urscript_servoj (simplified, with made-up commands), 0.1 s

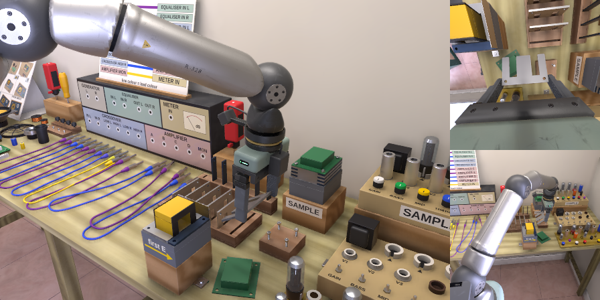R joints 40 48 0 67 4 69 -131, 542 -392 150, 0 9 -100, 100 0 0, 95. Torso joints 513. Camera 22 -727 539, 72 56 -41, 61 -79 -3
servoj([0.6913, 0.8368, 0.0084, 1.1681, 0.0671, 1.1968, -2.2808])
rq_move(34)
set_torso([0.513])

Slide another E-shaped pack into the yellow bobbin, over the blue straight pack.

servoj([0.7919, 0.8757, 0.0612, 1.1242, 0.1392, 1.3162, -2.3642])
rq_move(58)
